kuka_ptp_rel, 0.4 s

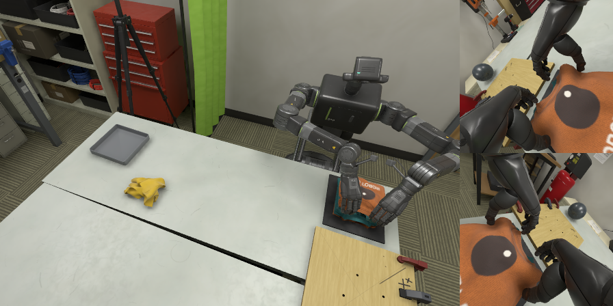R joints 121 10 -94 78 81 -64 45, 620 75 101, -7 0 -100, 88 47 -6, 71, tips 15 4 125, 21 90 125, 4 90 126, -13 90 121, -28 91 109. L joints 113 49 -84 92 89 -67 13, 624 198 100, -7 0 -100, -84 53 6, 70, tips 15 -4 124, 21 -90 126, 4 -89 125, -13 -90 122, -27 -92 108. Torso joints 104. Base. Camera 1356 -200 1026, -65 -21 -73, -34 94 2

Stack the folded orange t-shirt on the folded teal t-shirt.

R: PTP_REL {A1 0.31, A2 0.12, A3 0.23, A4 0.14, A5 0.25, A6 -0.33, A7 -0.06}
R: GRIP(71.3)
L: PTP_REL {A1 0.40, A2 -0.16, A3 0.19, A4 -0.19, A5 0.26, A6 -0.48, A7 -0.01}
L: GRIP(70.2)
